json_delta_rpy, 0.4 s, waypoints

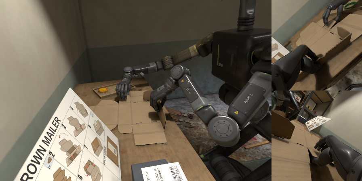R 587 -201 831, 10 55 -83, 28 79 55, 32, tips 15 23 124, 21 70 126, 4 70 125, -12 71 122, -27 73 109. L 426 -9 847, -2 -10 -99, -99 16 0, 0, tips 16 -34 124, 21 -48 125, 5 -47 123, -12 -45 121, -28 -49 109. Base. Camera 595 757 1277, -7 -92 -39, -99 10 -6

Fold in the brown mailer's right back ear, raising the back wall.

{"right": {"position": {"x": 0.0, "y": -0.5, "z": 0.3}, "rotation": {"roll": -0.1, "pitch": 0.0, "yaw": 0.0}, "thumb": {"thumb_x": 0.6, "thumb_y": 0.1, "thumb_z": 0.6}, "middle": {"middle_x": 0.0, "middle_y": 0.8, "middle_z": 0.0}, "ring": {"ring_x": 0.0, "ring_y": -0.5, "ring_z": 0.0}, "little": {"little_x": 0.1, "little_y": 0.8, "little_z": 0.0}}, "left": {"position": {"x": -0.1, "y": 0.2, "z": 0.1}, "rotation": {"roll": -0.2, "pitch": 0.0, "yaw": 0.5}, "grip": 0.07, "thumb": {"thumb_x": -0.1, "thumb_y": 3.7, "thumb_z": -1.3}, "index": {"index_x": -0.2, "index_y": -7.4, "index_z": 0.4}, "middle": {"middle_x": 0.9, "middle_y": -6.9, "middle_z": 0.4}, "ring": {"ring_x": 0.1, "ring_y": -7.0, "ring_z": -0.1}, "little": {"little_x": 0.0, "little_y": -6.4, "little_z": -0.1}}, "base": {"forward": 0.1, "left": 0.1, "turn_left": 0.0}}
